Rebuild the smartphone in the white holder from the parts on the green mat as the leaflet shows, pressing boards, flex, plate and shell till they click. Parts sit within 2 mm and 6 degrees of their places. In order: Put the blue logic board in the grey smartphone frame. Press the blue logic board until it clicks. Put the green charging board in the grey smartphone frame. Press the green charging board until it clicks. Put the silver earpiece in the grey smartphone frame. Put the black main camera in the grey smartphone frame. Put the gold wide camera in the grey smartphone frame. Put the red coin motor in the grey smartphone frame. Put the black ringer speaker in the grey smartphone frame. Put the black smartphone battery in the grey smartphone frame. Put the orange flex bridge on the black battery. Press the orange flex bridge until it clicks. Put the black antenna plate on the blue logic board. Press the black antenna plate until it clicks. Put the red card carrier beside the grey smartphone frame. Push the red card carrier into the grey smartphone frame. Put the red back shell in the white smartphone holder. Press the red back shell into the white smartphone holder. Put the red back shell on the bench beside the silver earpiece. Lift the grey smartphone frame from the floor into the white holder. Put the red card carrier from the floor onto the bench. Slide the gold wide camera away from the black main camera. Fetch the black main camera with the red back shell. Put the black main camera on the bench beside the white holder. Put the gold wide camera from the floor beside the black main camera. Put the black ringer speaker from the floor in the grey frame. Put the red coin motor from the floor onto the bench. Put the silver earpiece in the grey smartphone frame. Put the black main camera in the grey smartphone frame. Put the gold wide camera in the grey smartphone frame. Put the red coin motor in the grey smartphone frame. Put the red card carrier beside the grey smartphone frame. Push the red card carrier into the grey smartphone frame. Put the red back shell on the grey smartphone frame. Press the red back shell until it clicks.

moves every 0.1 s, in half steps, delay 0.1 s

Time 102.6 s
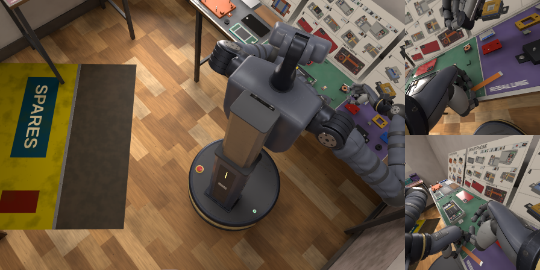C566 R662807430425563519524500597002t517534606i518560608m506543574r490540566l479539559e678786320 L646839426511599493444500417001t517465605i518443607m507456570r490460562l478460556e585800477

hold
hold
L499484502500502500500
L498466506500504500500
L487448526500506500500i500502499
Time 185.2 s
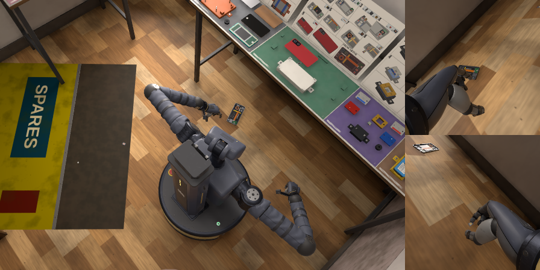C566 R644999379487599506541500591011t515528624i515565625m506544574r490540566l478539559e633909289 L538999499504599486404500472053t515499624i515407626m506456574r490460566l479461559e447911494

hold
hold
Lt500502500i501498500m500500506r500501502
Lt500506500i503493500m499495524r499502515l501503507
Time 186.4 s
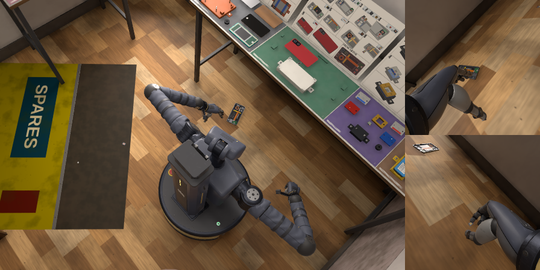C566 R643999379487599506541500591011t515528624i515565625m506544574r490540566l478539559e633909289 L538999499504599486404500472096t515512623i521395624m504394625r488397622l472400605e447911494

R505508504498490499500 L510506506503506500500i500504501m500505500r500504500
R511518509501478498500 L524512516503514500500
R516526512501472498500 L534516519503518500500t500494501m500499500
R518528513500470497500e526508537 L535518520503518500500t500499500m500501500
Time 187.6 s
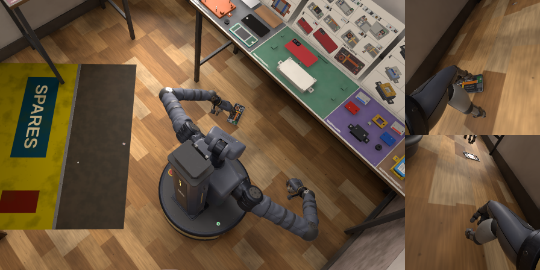C566 R654999387492600499475499597011t515529624i515565625m506544574r490540566l478539559e644923309 L560999512501600493401501510091t515507624i521403627m504399625r487398622l472399604e468932500

R527542521500450494500 L569534542508534499500e598544504
R518530516501464496500 L562532539508532499500e598534501
R512518508500478497500 L554526532507528498500
L540520522506520500500
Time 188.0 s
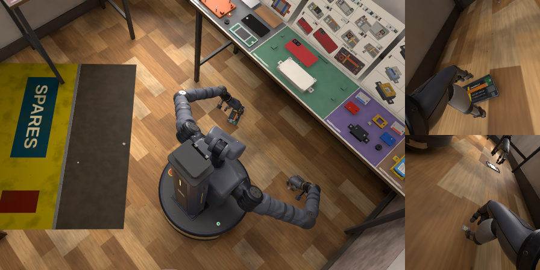C566 R660999391495600497442500581011t515529624i515565625m506544574r490540566l478539559e646933323 L574999521500600498406501535091t515507624i521403627m504399625r487398622l472399604e488943501

L522512514504512498500
R502500501 L508504507
hold
L502500501
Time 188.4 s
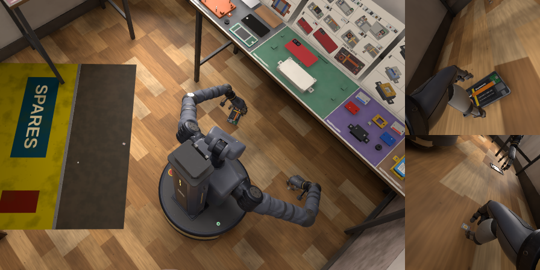C566 R661999392496600497439500579011t515529624i515565625m506544574r490540566l478539559e646934325 L580999524501600500411501545091t515507624i521403627m504399625r487398622l472399604e499946500

hold
hold
L501516498495500503500
L501530498489500506500
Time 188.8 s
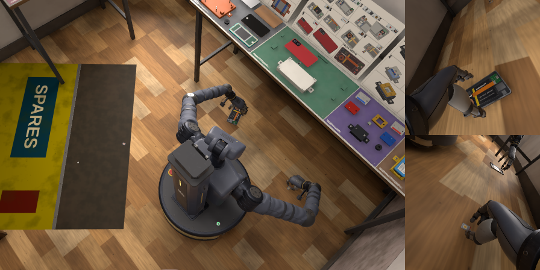C566 R661999392496600497439500579011t515529624i515565625m506544574r490540566l478539559e646934325 L580999524501600500411501545091t515507624i521403627m504399625r487398622l472399604e499946500

L503536497488500508500
L501530498492500506500
L501526498
L500518500
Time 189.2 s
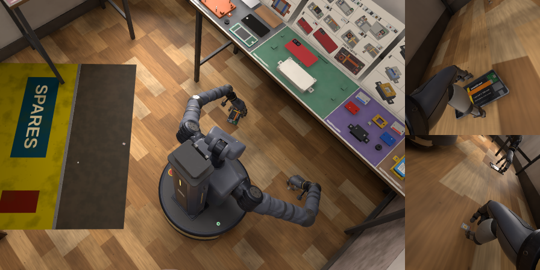C566 R661999392496600497439500579011t515529624i515565625m506544574r490540566l478539559e646934325 L580999523496600492411500545091t515507624i521403627m504399625r487398622l472399604e508949497

L500510500
hold
Lm499500500
hold
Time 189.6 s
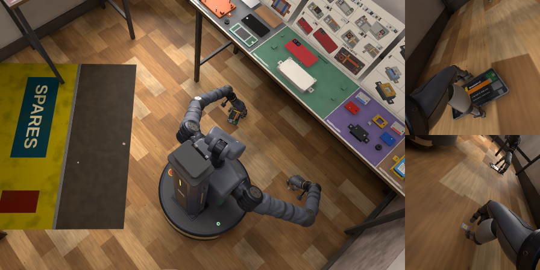C566 R661999392496600497439500579011t515529624i515565625m506544574r490540566l478539559e646934325 L581999524496600492411500545090t515507624i521403627m505399625r487398622l472399604e510950496

hold
Lm499499500
hold
hold
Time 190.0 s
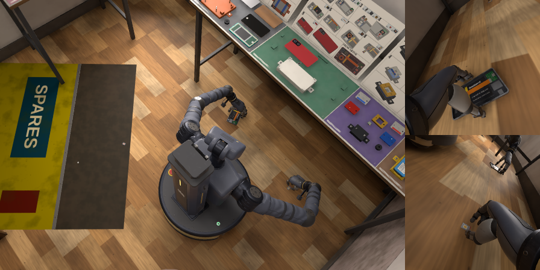C566 R661999392496600497439500579011t515529624i515565625m506544574r490540566l478539559e646934325 L581999523496600492411500545090t515507624i521403627m504399625r487398622l472399604e510950496

hold
hold
Lt500494500i500497498m499505500r500505500l500501501
L500500500t500487500i500504498m500512500r500512500l500506503
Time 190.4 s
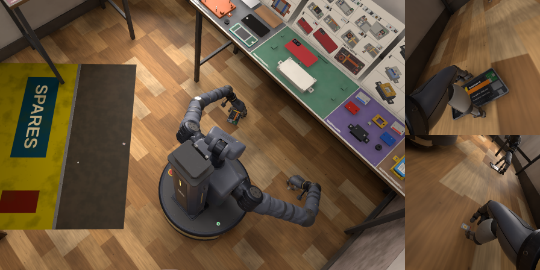C566 R661999392496600497439500579011t515529624i515565625m506544574r490540566l478539559e646934325 L581999523496600492411500545090t515507624i521403627m504399625r487398622l472399604e510950496

Lm500513500r500511500l500508504
Lt499500500i500505498m500506500r500504500l500509504
Lt499496500i500496499m500501500l500504502
Lt500488500i500499501m500502500
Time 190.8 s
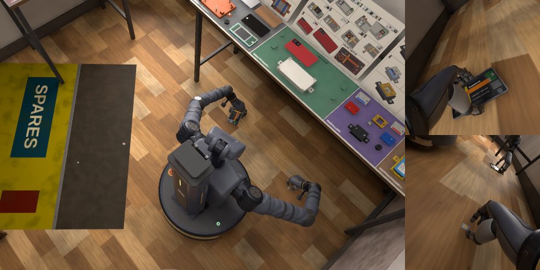C566 R661999392496600497439500579011t515529624i515565625m506544574r490540566l478539559e646934325 L581999523496600492411500545076t515499624i521407625m504408625r487408622l472407608e510950496

Lt501481500i500503502m500504500r500502500
Lt501481500i500507502m500506500
Lt500482500i500507501m500509500r500504500
hold
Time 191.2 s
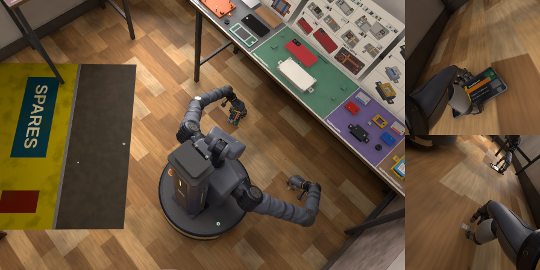C566 R661999392496600497439500579011t515529624i515565625m506544574r490540566l478539559e646934325 L580999524496600492411500545073t516495624i521406626m504407625r487407622l472410609e509950496

hold
hold
hold
L498502499
